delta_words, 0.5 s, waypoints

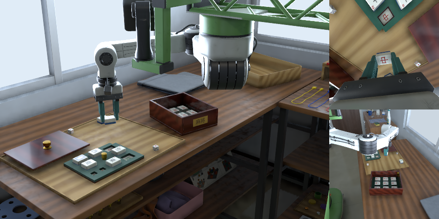R -203 583 1372, 0 100 1, -94 0 -33, 39. Base. Camera 675, 0 38 93, 100 1 0

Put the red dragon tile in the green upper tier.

R right 10 down 6 near 100 ccw 27 close 11 B500500500
